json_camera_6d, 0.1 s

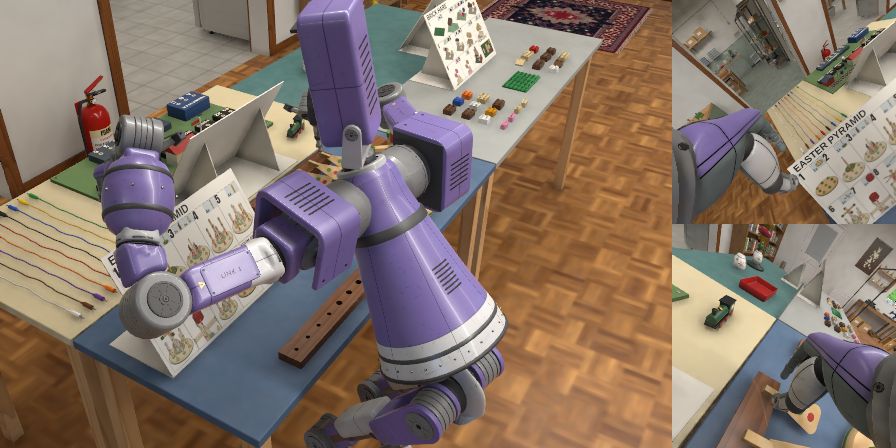R -36 -245 2227, -5 76 65, 53 -53 66, 14, tips 15 27 125, 15 67 126, 6 43 74, -10 40 67. L -402 -33 1388, 0 81 58, 77 37 -52, 24, tips 15 -19 124, 15 -75 126, 6 -43 74, -10 -40 66. Base. Camera 1167, 0 -81 -58
{"right": {"position": [-0.036, -0.245, 2.227], "rotation": [-0.847, -0.374, 0.379, 0.530, -0.531, 0.661], "gripper": 0.014, "thumb": [0.015, 0.027, 0.125], "index": [0.015, 0.067, 0.126], "middle": [0.006, 0.043, 0.074], "ring": [-0.010, 0.040, 0.067]}, "left": {"position": [-0.402, -0.033, 1.388], "rotation": [0.638, -0.445, 0.628, 0.770, 0.371, -0.520], "gripper": 0.024, "thumb": [0.015, -0.019, 0.124], "index": [0.015, -0.075, 0.126], "middle": [0.006, -0.043, 0.074], "ring": [-0.010, -0.040, 0.066]}, "base": [0.000, 0.000, 0.000]}

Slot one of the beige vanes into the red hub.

{"right": {"position": [-0.037, -0.229, 2.241], "rotation": [-0.848, -0.368, 0.383, 0.529, -0.535, 0.658], "gripper": 0.006, "thumb": [0.015, 0.032, 0.125], "index": [0.015, 0.061, 0.126], "middle": [0.006, 0.044, 0.073], "ring": [-0.010, 0.040, 0.066]}, "left": {"position": [-0.402, -0.033, 1.388], "rotation": [0.638, -0.446, 0.628, 0.770, 0.371, -0.520], "gripper": 0.024, "thumb": [0.015, -0.019, 0.124], "index": [0.014, -0.075, 0.125], "middle": [0.006, -0.043, 0.074], "ring": [-0.010, -0.040, 0.066]}, "base": [0.000, 0.000, 0.000]}
